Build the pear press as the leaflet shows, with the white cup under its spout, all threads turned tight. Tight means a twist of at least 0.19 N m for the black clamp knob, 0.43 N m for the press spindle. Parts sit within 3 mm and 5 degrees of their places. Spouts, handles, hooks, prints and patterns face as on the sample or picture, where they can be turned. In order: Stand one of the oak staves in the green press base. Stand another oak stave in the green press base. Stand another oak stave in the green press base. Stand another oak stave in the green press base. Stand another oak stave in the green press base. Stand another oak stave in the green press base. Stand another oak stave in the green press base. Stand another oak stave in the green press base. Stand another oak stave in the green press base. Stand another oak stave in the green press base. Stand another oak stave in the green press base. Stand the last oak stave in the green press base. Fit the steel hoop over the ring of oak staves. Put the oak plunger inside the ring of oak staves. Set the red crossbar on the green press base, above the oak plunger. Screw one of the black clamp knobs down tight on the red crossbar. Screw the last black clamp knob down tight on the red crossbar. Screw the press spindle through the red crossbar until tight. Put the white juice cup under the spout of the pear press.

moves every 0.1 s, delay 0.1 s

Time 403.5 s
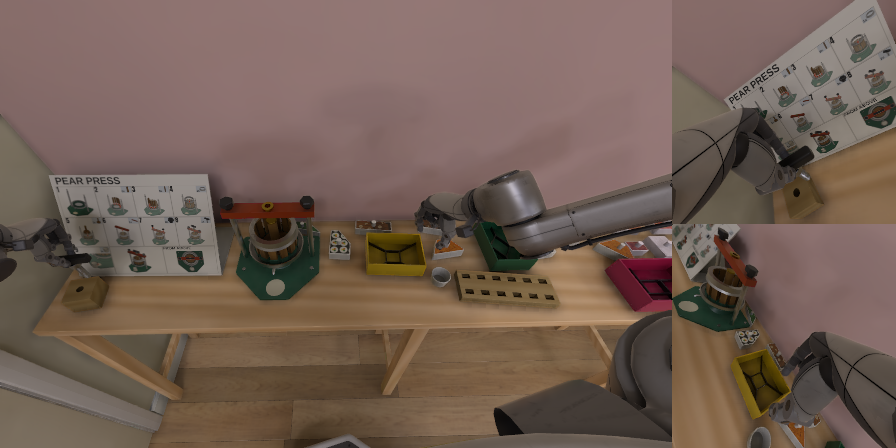C548 R556637361500600500449500586029t513520634i516582635m507547580r489543571e635536305 L348641349499600500517500401004t516465634i517438635m507451568r489453560e348568237 E485548

L550465504499504499500t504467485
L550465504499504499500t504467485
L551465504500504500500t504467485e502490516
L551467505500505500500t504467485
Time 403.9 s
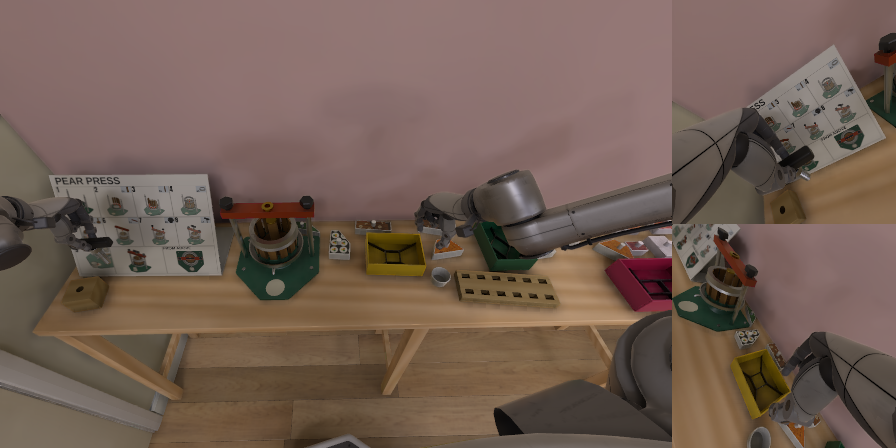C548 R556637361500600500449500586029t513520634i516582635m507547580r489543571e635536305 L370625351499600500511500401004t516465634i517438635m507451568r489453560e348563241 E485548

L552469506500505500500t504467485
L553474509499504499500t504467485
L555477512499504499500t504467485
L555481516499505500500t504467485
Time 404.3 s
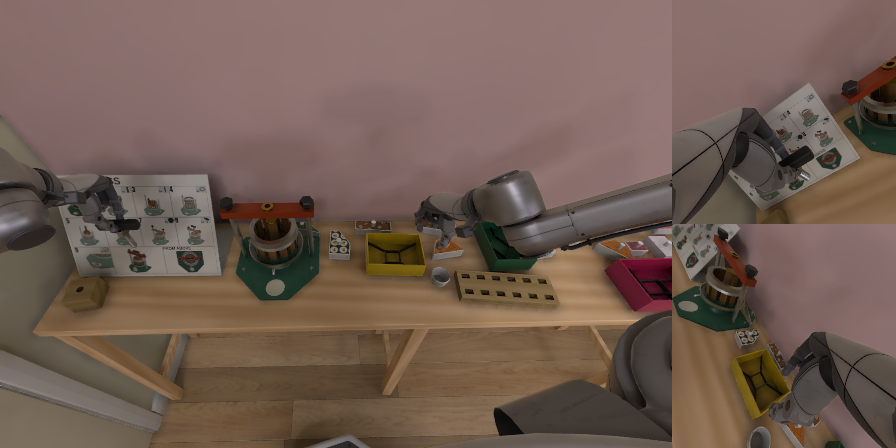C548 R556637361500600500449500586029t513520634i516582635m507547580r489543571e634536306 L388615354499600500506500400004t516465634i517438635m507451568r489453560e350563248 E485548

L555486518500505500500t504467485
L555491521500504500500t504467485e522507546
L555495522500504500500t504467485
L554496524500504500500t504467486
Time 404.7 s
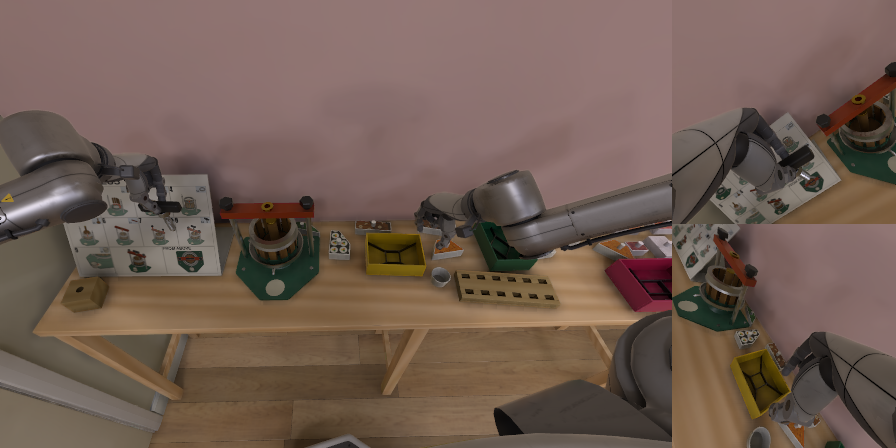C548 R556637361500600500449500586029t513520634i516582635m507547580r489543571e634536305 L411609361499600499500499400004t516465634i517438635m507451568r489453560e356565265 E485548

L554498524500504499500t504467486
L554499524501504499500t504467485
L553499524501503500500t504467485
L552498524501503500500t503467485e539502539
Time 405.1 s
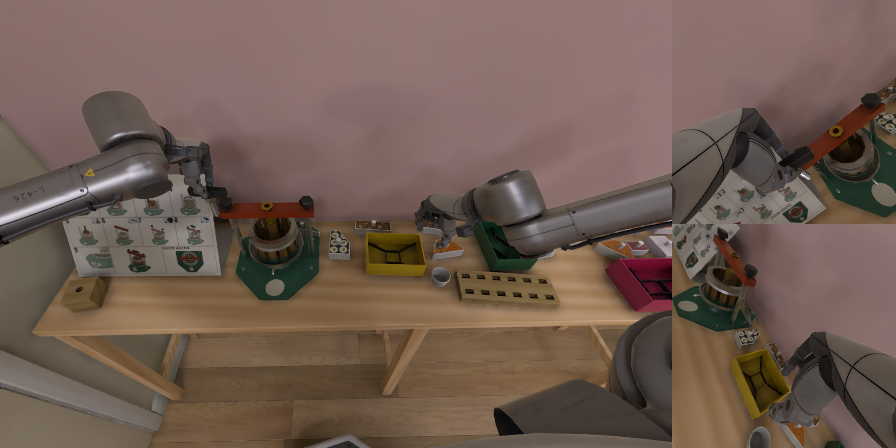C549 R556637361500600500449500586029t513520634i516582635m507547580r489543571e634536305 L433608371499600498494498400004t516465634i517438635m507451568r489453560e369569283 E485548

L549498522t503467485e539498536
L540500517501502500500t503467485e532499527
L529502512t503467485e526504519
L514504506t503467486
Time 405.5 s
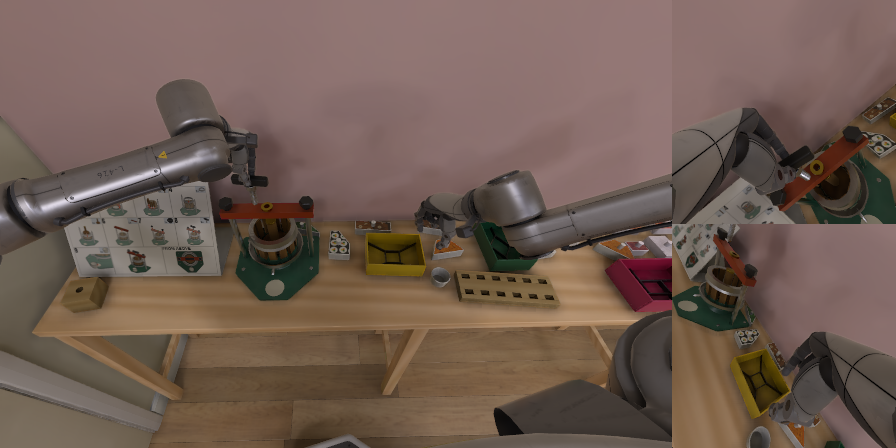C549 R556637360500600500449500586029t513520634i516582635m507547580r489543571e634536305 L454609381498600499490498400004t516465634i517438635m507451568r489453560e386569298 E485548

L504506501t503467486
L498506498t503467485
Lt503467485
L499500498t503467485
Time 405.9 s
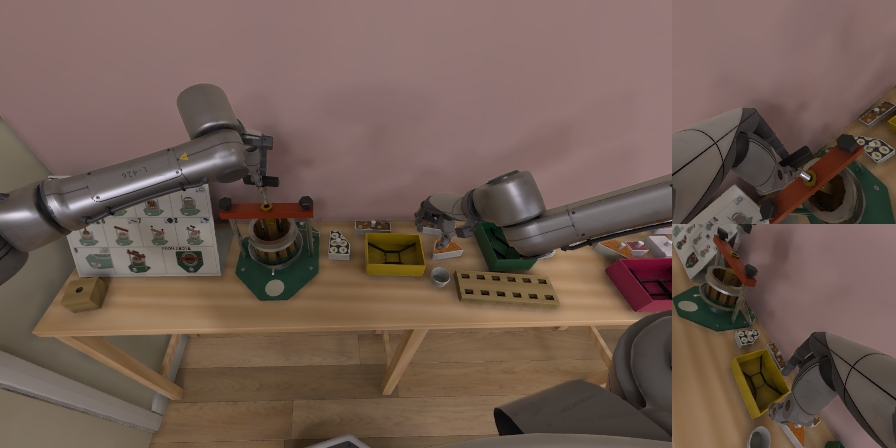C549 R556637360500600500449500586029t513520634i516582635m507547580r489543571e634536305 L457611383499600499490499400004t516465634i517438635m507451568r489453560e387571299 E485548

Lt503467486i506532484
Lt503467486
Lt503467485
Lt504467485
